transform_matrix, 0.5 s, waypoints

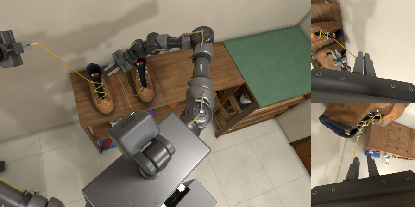R 573 -221 266, 27 82 -51, -92 7 -38, 20. L 679 32 559, 42 -65 -63, 58 -34 74, 4. Base. Camera 22 92 1196, 24 -36 -90, -69 -72 10
right matrix: 0.275 -0.924 0.266 0.573 -0.572 0.066 0.818 -0.221 -0.773 -0.377 -0.511 0.266; gripper: 0.020
left matrix: 0.696 0.580 0.422 0.679 0.677 -0.337 -0.655 0.032 -0.238 0.741 -0.627 0.559; gripper: 0.004
base: 0.000 0.000 0.000

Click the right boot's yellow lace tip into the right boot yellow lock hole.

right matrix: 0.227 -0.961 0.158 0.630 -0.477 0.032 0.878 -0.166 -0.849 -0.274 -0.451 0.298
left matrix: 0.391 0.872 0.295 0.691 0.583 0.014 -0.812 -0.006 -0.712 0.489 -0.503 0.425; gripper: 0.000
